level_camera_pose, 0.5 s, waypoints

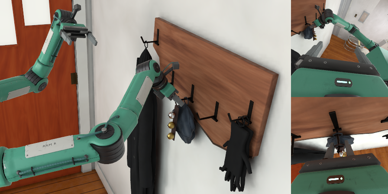R 158 628 1259, 63 72 29, 42 -1 -91, 35. L -251 442 1413, 53 29 -80, -79 -18 -59, 110. Camera 2087, 2 44 90, 100 -4 0
R540657565563572529542499409035 L437610603553529420421482441110

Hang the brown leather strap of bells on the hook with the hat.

R540659565566569530543499410028 L437611603
